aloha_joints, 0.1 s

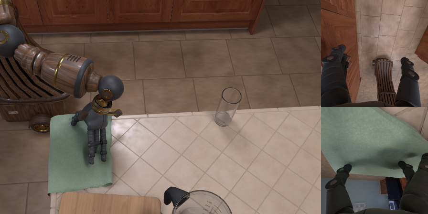R joints 8 62 64 39 -105 39, 324 -760 906, -44 -21 -87, 43 -90 0, 115, tips 0 -67 145, 23 103 129, 0 66 146, -23 102 129. L joints 51 0 60 0 -111 90, 698 238 974, 0 0 -100, 0 -100 0, 126, tips 0 76 145, 23 -74 147, 0 -74 147, -23 -74 147. Torso joints 800. Camera 449 -1381 2036, 11 54 -84, 99 -10 6
[0.893, 0.001, 1.051, 0.001, -1.944, 1.570, 1.00, 0.000, 0.076, 0.145, 0.023, -0.074, 0.147, 0.000, -0.074, 0.147, -0.023, -0.074, 0.147, 0.146, 1.082, 1.109, 0.683, -1.830, 0.686, 0.91, 0.000, -0.067, 0.145, 0.023, 0.103, 0.129, 0.000, 0.066, 0.146, -0.023, 0.102, 0.129, 0.800]

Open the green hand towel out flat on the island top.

[0.893, -0.001, 1.051, -0.002, -1.945, 1.571, 1.00, 0.000, 0.076, 0.145, 0.023, -0.074, 0.147, 0.000, -0.074, 0.147, -0.023, -0.074, 0.147, 0.143, 1.078, 1.103, 0.680, -1.822, 0.683, 0.79, 0.000, -0.066, 0.146, 0.023, 0.103, 0.129, 0.000, 0.061, 0.148, -0.023, 0.103, 0.128, 0.800]
